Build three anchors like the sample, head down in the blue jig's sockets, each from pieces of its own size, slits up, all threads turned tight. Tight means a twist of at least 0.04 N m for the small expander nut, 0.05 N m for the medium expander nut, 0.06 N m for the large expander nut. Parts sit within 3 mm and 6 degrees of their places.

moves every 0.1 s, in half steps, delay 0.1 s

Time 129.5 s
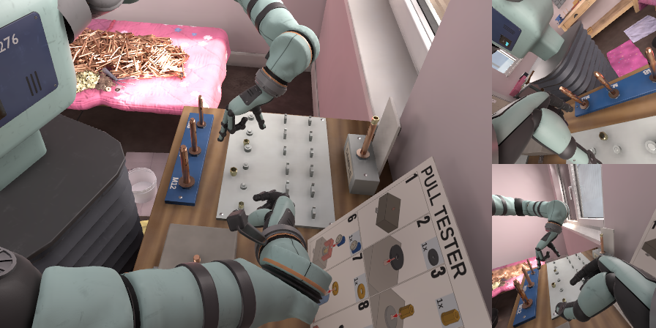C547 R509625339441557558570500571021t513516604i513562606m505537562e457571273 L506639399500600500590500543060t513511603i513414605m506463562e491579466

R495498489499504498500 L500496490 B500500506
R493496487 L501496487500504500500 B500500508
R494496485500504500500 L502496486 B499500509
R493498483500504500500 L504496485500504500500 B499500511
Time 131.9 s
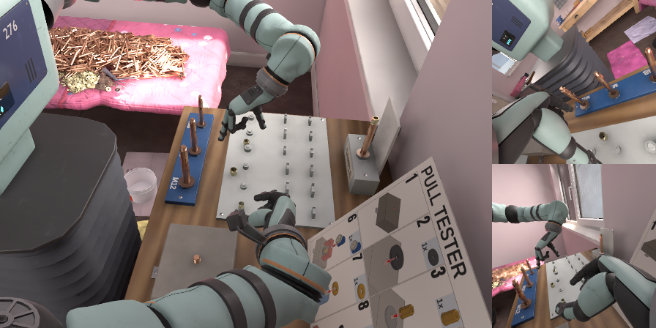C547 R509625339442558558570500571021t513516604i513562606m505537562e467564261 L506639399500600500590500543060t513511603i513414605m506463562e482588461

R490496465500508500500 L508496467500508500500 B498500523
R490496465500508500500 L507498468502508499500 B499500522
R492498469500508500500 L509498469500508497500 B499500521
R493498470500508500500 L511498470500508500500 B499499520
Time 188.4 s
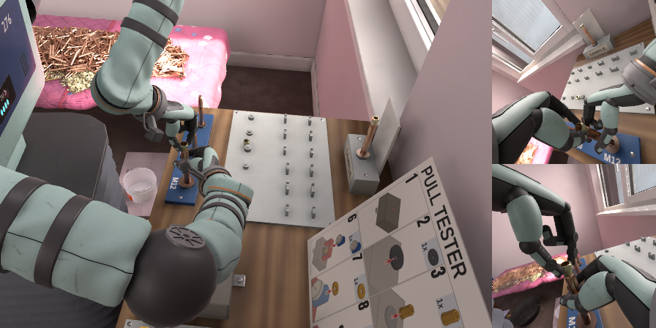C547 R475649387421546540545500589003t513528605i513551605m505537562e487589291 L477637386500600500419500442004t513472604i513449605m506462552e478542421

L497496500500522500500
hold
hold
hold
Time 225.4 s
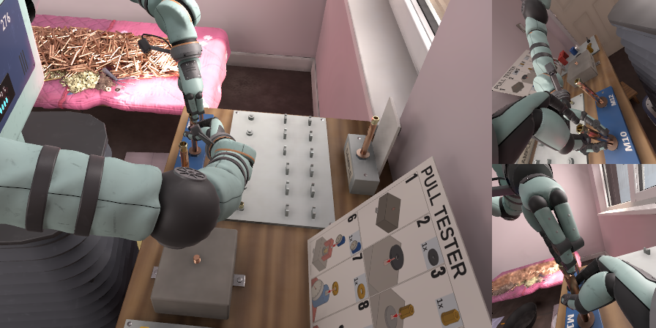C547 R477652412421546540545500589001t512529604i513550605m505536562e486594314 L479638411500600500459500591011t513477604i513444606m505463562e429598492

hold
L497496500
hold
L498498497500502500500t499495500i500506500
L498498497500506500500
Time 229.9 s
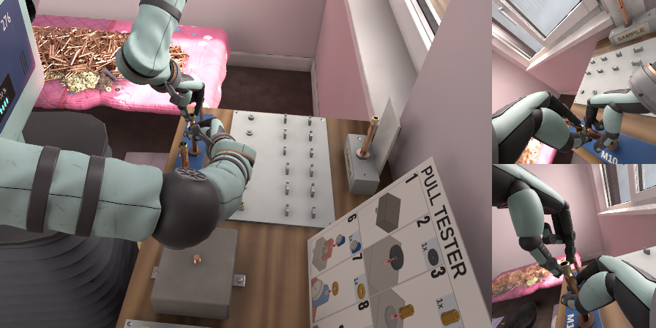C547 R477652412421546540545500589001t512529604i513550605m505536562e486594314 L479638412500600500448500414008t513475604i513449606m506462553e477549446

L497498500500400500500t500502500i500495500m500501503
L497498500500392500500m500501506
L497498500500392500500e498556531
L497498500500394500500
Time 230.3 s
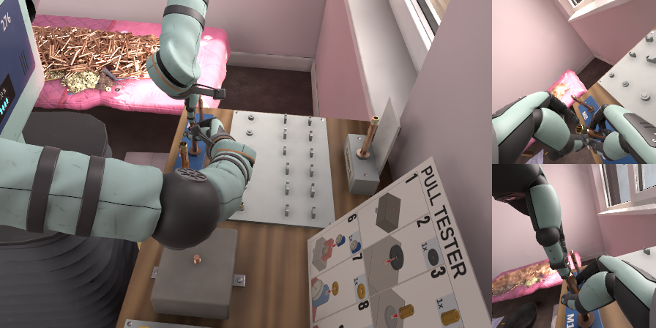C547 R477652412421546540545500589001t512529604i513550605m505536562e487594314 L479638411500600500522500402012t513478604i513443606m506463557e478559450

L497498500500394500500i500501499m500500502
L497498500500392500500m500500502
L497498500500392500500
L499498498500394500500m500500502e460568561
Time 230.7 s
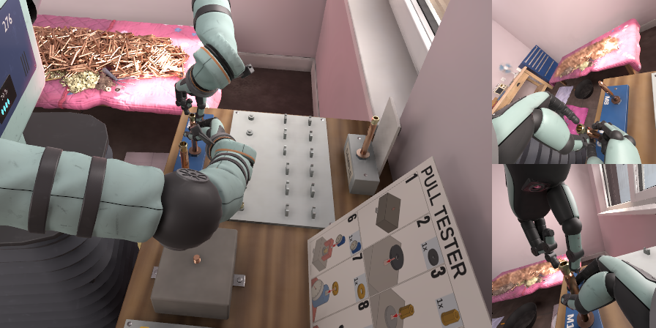C547 R477652412421546540545500589001t512529604i513550605m505536562e487594314 L479638411500600500587500450012t513478604i513444605m506464560e473572462

L499498498500392500500
L497498500500392500500
L497498500500394500500
L499498498500392500500
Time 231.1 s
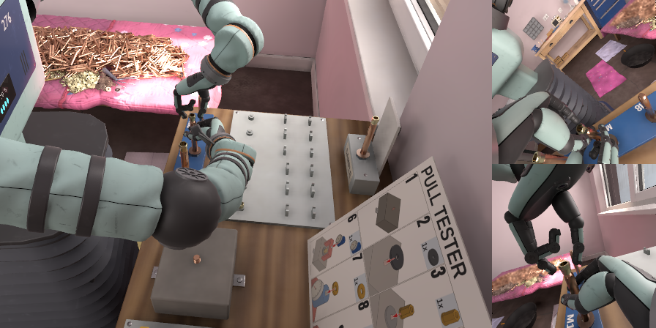C547 R477652412421546540545500589001t512529604i513550605m505536562e486594314 L479638411500600500595500530012t513478604i513444605m506464562e460585476

L498498497500392500500
L498498497500392500500
L498498497502392499500
L498498497502392499500
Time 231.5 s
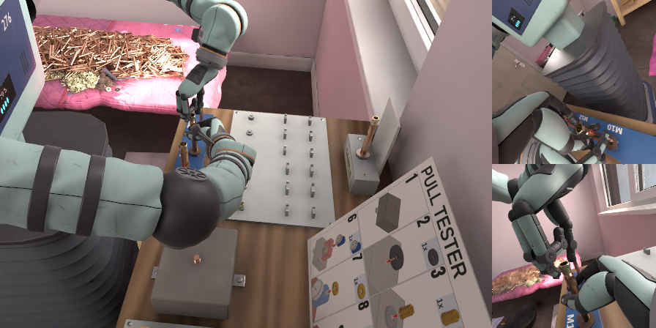C547 R477652413421546540545500589001t512529604i513550605m505536562e486594314 L479638411500600500542500591012t513478604i513444605m506464562e443594487

L498498497499396498500
L498496497497422500500
L498496497499452498500
L499498496499478498500
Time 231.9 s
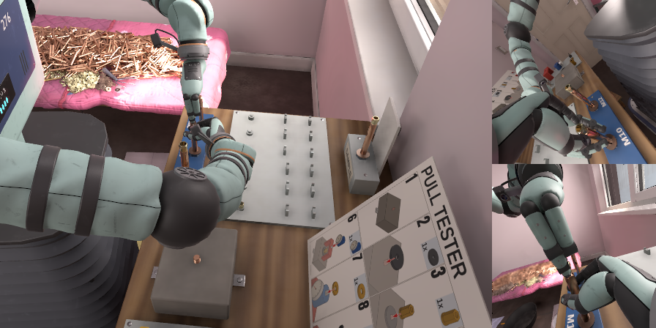C547 R477652412421546540545500589001t512529604i513550605m505536562e486594314 L479638411500600500477500597012t513478604i513444605m506464562e431597492

L499498496500494500500
hold
hold
hold
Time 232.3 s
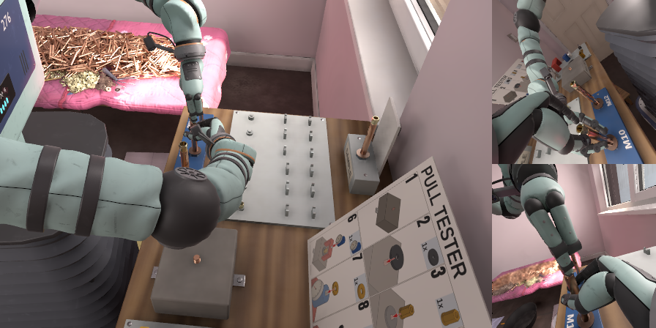C547 R477652412421546540545500589001t512529604i513550605m505536562e486594314 L479638411500600500471500596012t513478604i513444605m506464562e431597492

hold
hold
L498498497
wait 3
L497498500t500495500i500503500
L497498500500502500500
L499498498500506500500t500495500i500503500
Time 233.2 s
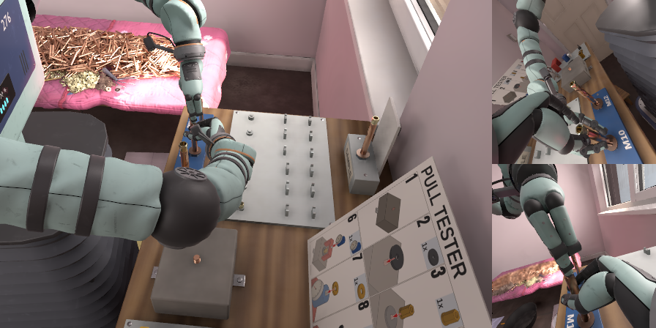C547 R477652412421546540545500589001t512529604i513550605m505536562e486594314 L479639411500600500472500596009t513476605i513445605m506464562e431597492

L499496498500510500500t500495500i500504500
L498496497500514500500t500496500
L498498497500520500500t500499500i500502500
L496498498500536500500t500496499i500503499
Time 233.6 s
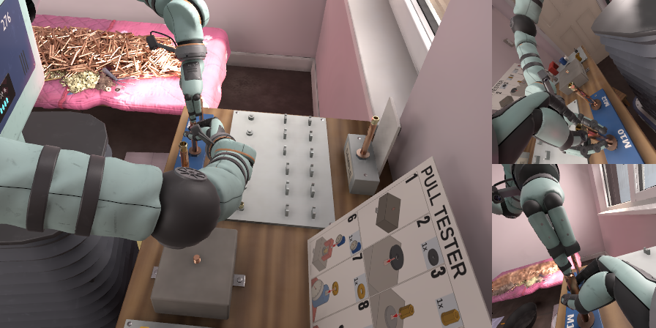C547 R477652412421546540545500589001t512529604i513550605m505536562e486594314 L479638411500600500480500598004t513472605i513448605m506464562e433596492

L497498500502556499500t500491497i501508497m500500498
L499498498502582499500t501488496i502511496m500500497
L499496498500600500500
L498496497500608500500t501488496i502511497m500500497
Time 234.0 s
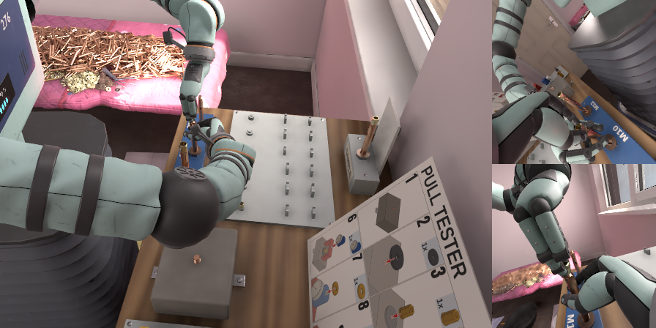C547 R477652413421546540545500589001t512529604i513550605m505536562e486594314 L479639411501600500531500595002t513471604i513449605m506463560e444593487

L498496497500610500500
L499496498502610499500m500500497
L499496498502608499500
L497496500503608500500
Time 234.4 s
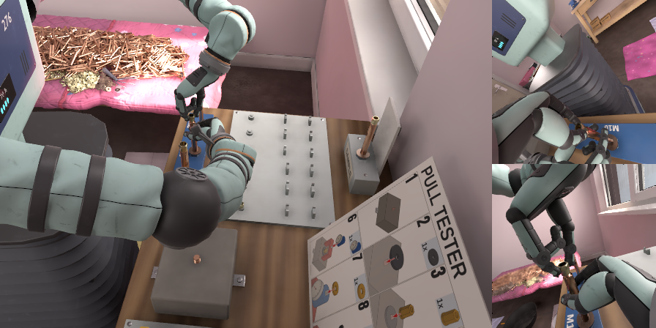C547 R477652412421546540545500589001t512529604i513550605m505536562e487594314 L479639411501600499591500542002t513470604i513449605m506463557e462584475

L497496500503610500500m500500498
L499496498502610499500
L499498498500610497500
L499496498502610499500m500499498
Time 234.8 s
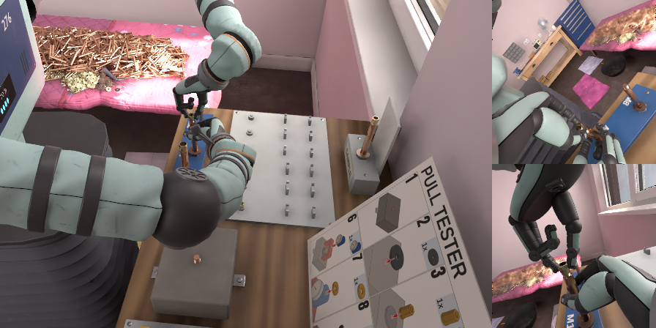C547 R477652412421546540545500589001t512529604i513550605m505536562e486594314 L479639411500600499592500462002t513471604i513449605m506463555e474571461

L497496500502608499500
L497496500500608500500
L499496498500608500500e511452457
L499498498500608500500
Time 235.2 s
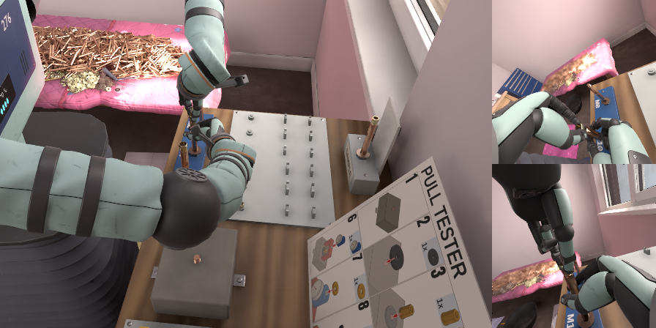C547 R477652412421546540545500589001t512529604i513550605m505536562e486594314 L479639412500600500533500406003t513471604i513449605m506462553e478558449

L499496498500608500500
L499496498500608500500
L499496498500602500500
L497496500500576500500
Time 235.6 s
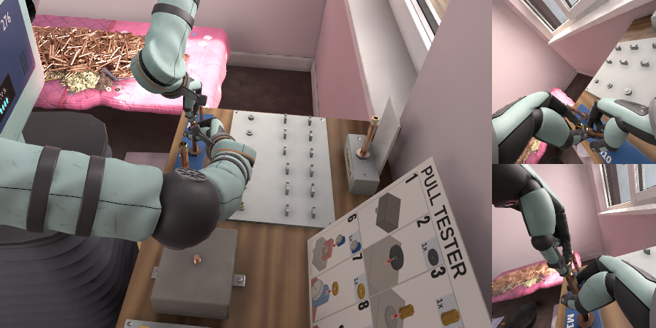C547 R477652412421546540545500589001t512529604i513550605m505536562e486594314 L479639411500600500453500412003t513471604i513449605m506462553e477547445

L497496500500546500500
L499496498500522500500
hold
L497496500499500498500
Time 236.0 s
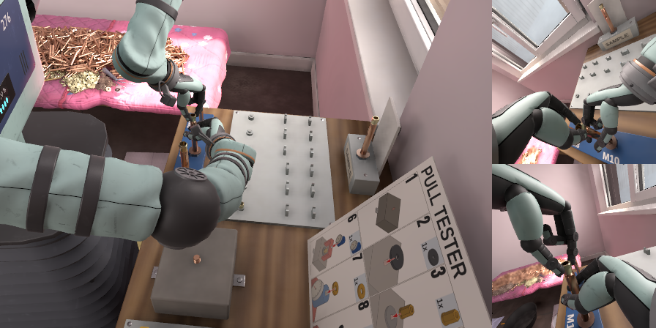C547 R477652412421546540545500589001t512529604i513550605m505536562e486594314 L479639411499600500428500431003t513471604i513449605m506462553e476545445

Le499510508
hold
hold
hold
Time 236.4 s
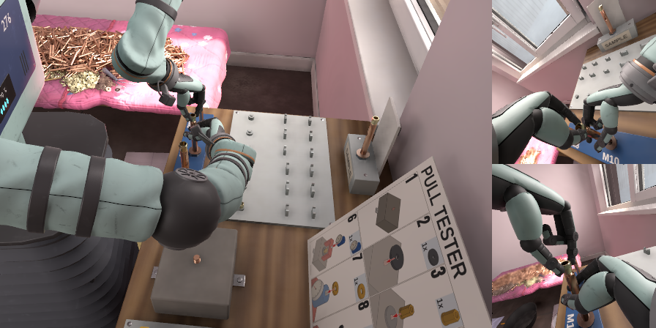C547 R477652412421546540545500589001t512529604i513550605m505536562e487594314 L479639411500600500428500431003t513471604i513449605m506462553e476546446

hold
L499498498500496500500t500494498i500506498
L499498498500492500500t500501500i500501500
L499496498500488500500i500499500
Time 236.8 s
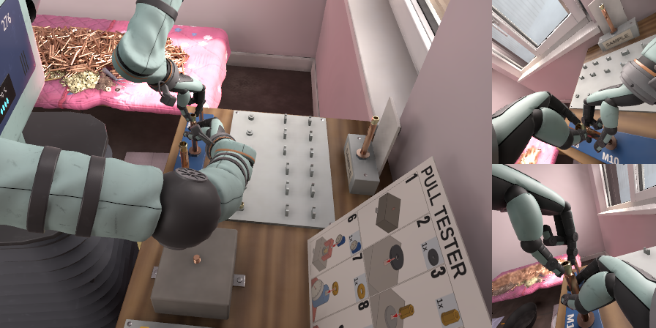C547 R477652412421546540545500589001t512529604i513550605m505536562e487594314 L479639411500600500430500429004t513472604i513449605m506462553e477546446

L499496498500480500500t500501500i500498500
L497498500500460500500t500501500i500497500
L497498500500438500500t500502500i500497500
L497498500500420500500t500504500i500497500
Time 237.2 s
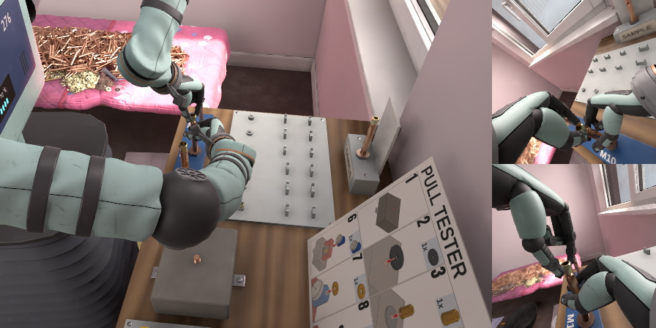C547 R477652412421546540545500589001t512529604i513550605m505536562e487594314 L479639411500600500454500411007t513473605i513446606m506462553e478549446

L497496500500406500500
L497498500500402500500
L498498501500402500500m500501504
L497498500500400500500t500501500m500500505
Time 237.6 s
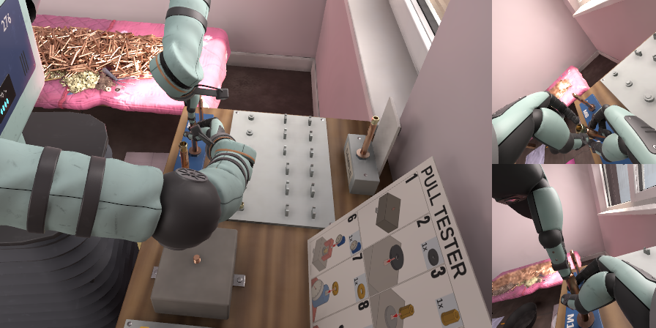C547 R477652412421546540545500589001t512529604i513550605m505536562e487594314 L479639411500600500526500403011t513477605i513444605m506463554e478558449

L497498500500400500500m499500506e489558540
L499498498500400500500m499500505
L497498500500400500500m500501504
L497498500500402500500
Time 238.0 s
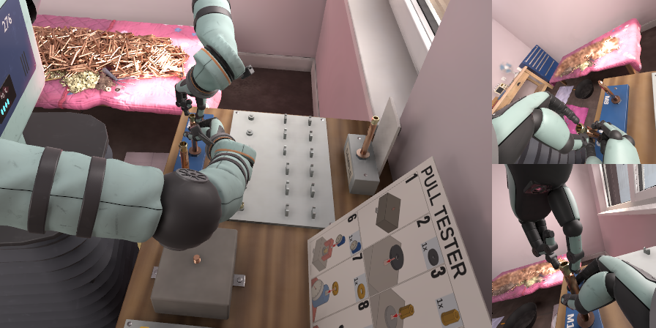C547 R477652412421546540545500589001t512529604i513550605m505536562e487594314 L479639411500600500586500449011t513477604i513443606m505463560e474571460

L497498500500402500500m500500502
L497498500500400500500
L499498498500400500500
L499498498500400500500e438558557
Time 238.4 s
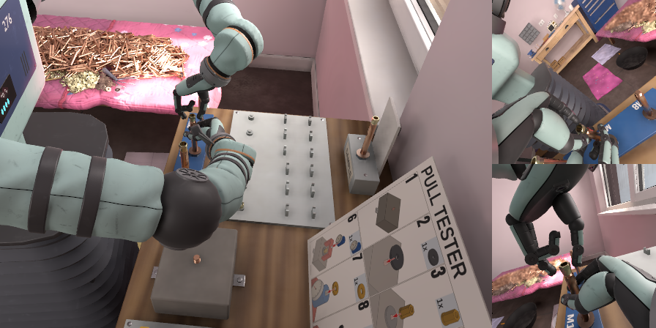C547 R477652412421546540545500589001t512529604i513550605m505536562e487594314 L479639411500600500597500523011t513477604i513443606m505464562e464582473

L497498500500402500500
L497498500502400499500
L498498497500400500500
L498498497500400500500
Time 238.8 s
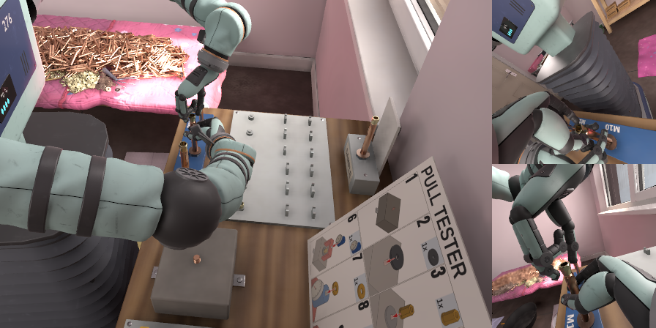C547 R477652413421546540545500589001t512529604i513550605m505536562e487594314 L479639411500600500554500584011t513477604i513443606m505463562e448592485

L498498497500400500500
L499498498500400500500
L499496498500404500500e436524521
L498496497499426498500
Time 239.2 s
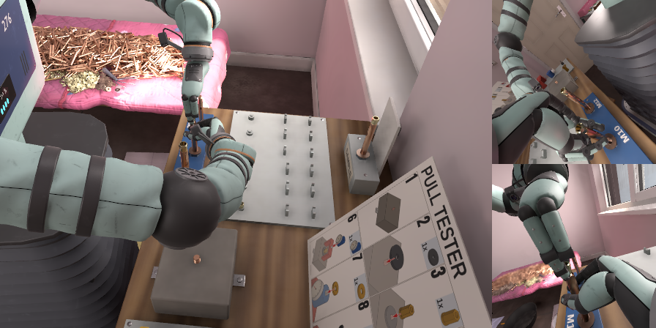C547 R477652413421546540545500589001t512529604i513550605m505536562e487594314 L479639411500600501482499598011t513477604i513443606m505463562e433597491

L498496497499452498500
L499498496498476501500
hold
L499498498
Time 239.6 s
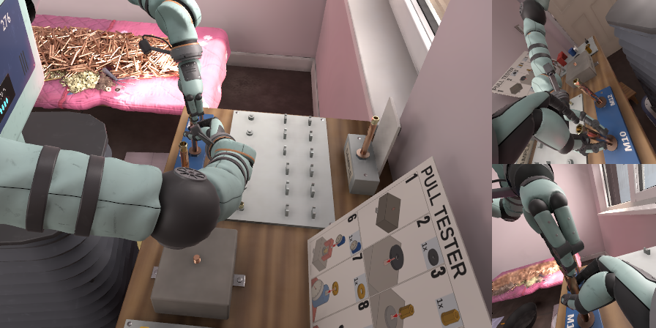C547 R477652412421546540545500589001t512529604i513550605m505536562e487594314 L479639411500600499461500592011t513477604i513443606m505463562e429599492

hold
L496496498502502499500t500497500i500503500
L496496498502506499500t500495500i500505500
L497498500500512500500t500495500i500506500
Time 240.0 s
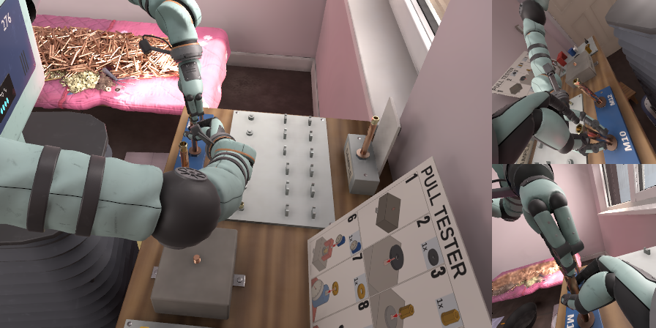C547 R477652413421546540545500589001t512529604i513550605m505536562e487594314 L479639411500600500463500593008t513475605i513446606m505463562e429599492

L499498498500512500500t500495500i500506500
L499496498500512500500t500495500i500506500
L498496497500514500500t500497499i500504499
L496498498500520500500t500493497i501508497m500500498
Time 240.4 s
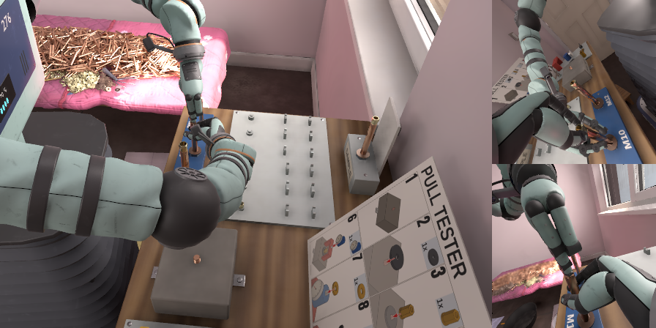C547 R477652412421546540545500589001t512529604i513550605m505536562e487594314 L479639411500600500472500596004t513472605i513449606m505463562e430598492

L496498498500536500500t501488496i502512495m500500497
L499498498502556499500
L499498498503578500500t501487496i502512496m500500497
L499496498501592502500
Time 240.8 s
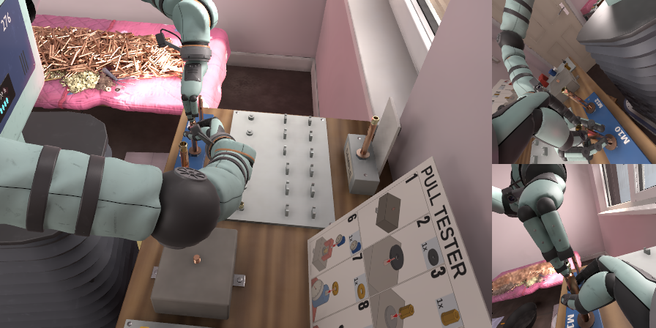C547 R477652413421546540545500589001t512529604i513550605m505536562e487594314 L479639411500600501513499599003t513472604i513451605m505463559e438595490

L498496497500598500500m500500497
L498496497500600500500
L499496498500600500500
L499498498500600500500m500500498
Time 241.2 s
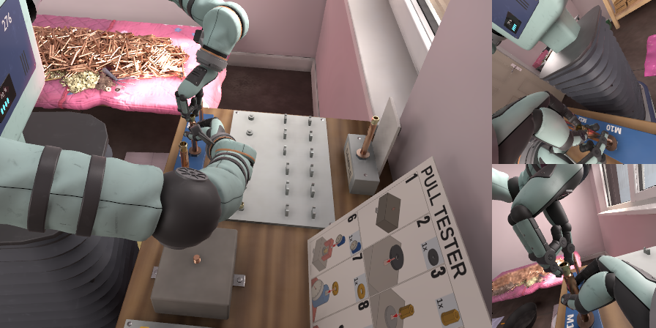C547 R477652412421546540545500589001t512529604i513550605m505536562e487594314 L479639411500600500577500563003t513472604i513450606m505463557e455589481

L497498500502600499500
L497496500500600497500
L499496498499600498500m500500498
L499496498500600500500
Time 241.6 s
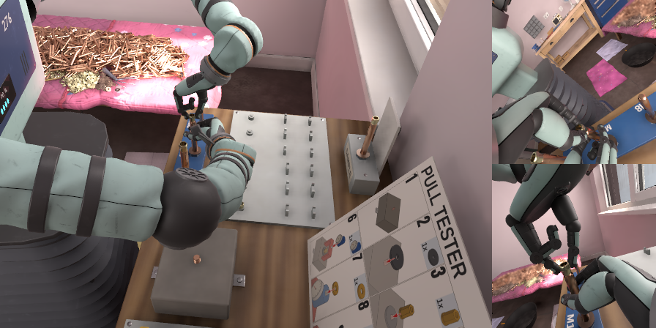C547 R477652412421546540545500589001t512529604i513550605m505536562e487594314 L479639412500600499600500492003t513472604i513450606m505463555e468578468

L499496498502600499500
L498498497502600499500
L498498497500600500500
L499496498500600500500
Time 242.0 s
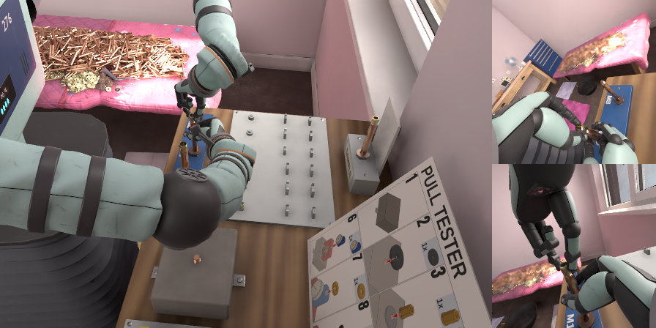C547 R477652412421546540545500589001t512529604i513550605m505536562e487594314 L479639411500600500567500425003t513472604i513450606m505463554e476565455

L497496500500600500500
L497498500500598500500
L499496498500598500500e503460473
L499496498500598500500
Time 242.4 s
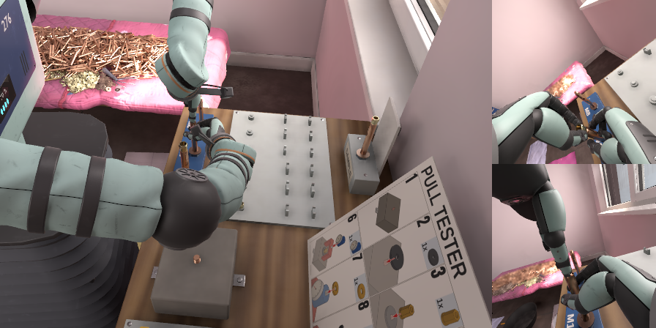C547 R477652412421546540545500589001t512529604i513550605m505536562e487594314 L479639412500600500496500400003t513472604i513450606m505463554e478555447

L499498498500598500500
L499496498500594500500
L497496500500572500500
L497496500500544500500
